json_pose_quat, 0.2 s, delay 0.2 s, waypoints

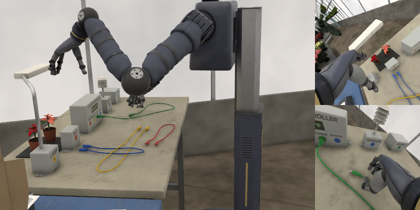R 489 -199 33, 11 31 -94, 94 -34 -1, 13, tips 17 27 107, 17 67 108, 6 43 74, -10 40 66, -22 39 59. L 529 352 337, 0 0 -100, -100 0 0, 96, tips 15 12 123, 21 -106 124, 4 -106 125, -13 -107 122, -28 -104 102. Base. Camera -195 1575 571, 29 -92 -27, -96 -29 -4
{"right": {"position": [0.489, -0.199, 0.033], "rotation": [0.099, -0.807, -0.567, -0.135], "gripper": 0.013, "thumb": [0.017, 0.027, 0.107], "index": [0.017, 0.067, 0.108], "middle": [0.006, 0.043, 0.074], "ring": [-0.010, 0.040, 0.066], "little": [-0.022, 0.039, 0.059]}, "left": {"position": [0.529, 0.352, 0.337], "rotation": [0.001, 0.707, -0.707, 0.000], "gripper": 0.096, "thumb": [0.015, 0.012, 0.123], "index": [0.021, -0.106, 0.124], "middle": [0.004, -0.106, 0.125], "ring": [-0.013, -0.107, 0.122], "little": [-0.028, -0.104, 0.102]}, "base": [0.000, 0.000, 0.000]}

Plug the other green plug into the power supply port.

{"right": {"position": [0.496, -0.186, 0.023], "rotation": [0.098, -0.808, -0.565, -0.135], "gripper": 0.014, "index": [0.017, 0.068, 0.108], "middle": [0.006, 0.044, 0.074], "little": [-0.021, 0.039, 0.059]}}
